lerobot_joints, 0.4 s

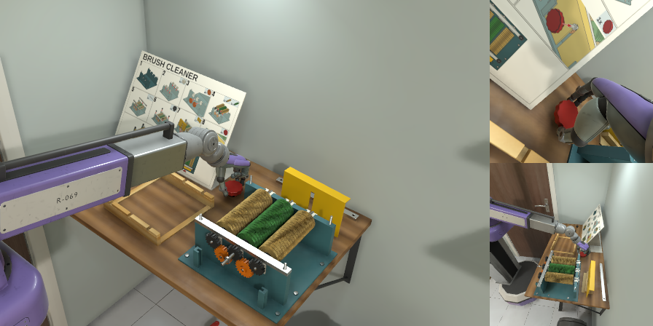R joints 1 76 153 -12 -39 3, 776 -29 33, 0 -18 -98, 100 -1 0, 50, tips 15 13 122, 24 78 123, 6 78 123, -8 29 65, -17 31 57. Torso joints 688. Base. Camera -146 -721 955, 66 47 -59, 61 -79 5
{"j1.pos": 0.8, "j2.pos": 75.9, "j3.pos": 153.1, "j4.pos": -12.4, "j5.pos": -39.2, "j6.pos": 3.2, "grip.pos": 54, "thumb_x.pos": 15.1, "thumb_y.pos": 13.3, "thumb_z.pos": 122.3, "index_x.pos": 23.5, "index_y.pos": 78.4, "index_z.pos": 123.0, "middle_x.pos": 6.3, "middle_y.pos": 77.9, "middle_z.pos": 123.0, "ring_x.pos": -7.8, "ring_y.pos": 28.7, "ring_z.pos": 65.4, "little_x.pos": -17.0, "little_y.pos": 30.7, "little_z.pos": 57.2, "t1.pos": 687.9, "forward.pos": 0.0, "left.pos": 0.0, "turn_left.pos": 0.0}

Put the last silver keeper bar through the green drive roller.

{"j1.pos": 0.7, "j2.pos": 76.0, "j3.pos": 153.9, "j4.pos": -12.2, "j5.pos": -39.4, "j6.pos": 3.1, "grip.pos": 52, "thumb_x.pos": 15.0, "thumb_y.pos": 13.2, "thumb_z.pos": 122.3, "index_x.pos": 23.5, "index_y.pos": 79.3, "index_z.pos": 122.9, "middle_x.pos": 6.5, "middle_y.pos": 78.8, "middle_z.pos": 123.0, "ring_x.pos": -7.6, "ring_y.pos": 28.4, "ring_z.pos": 65.5, "little_x.pos": -16.6, "little_y.pos": 30.8, "little_z.pos": 57.7, "t1.pos": 687.9, "forward.pos": 0.2, "left.pos": 0.0, "turn_left.pos": 0.0}
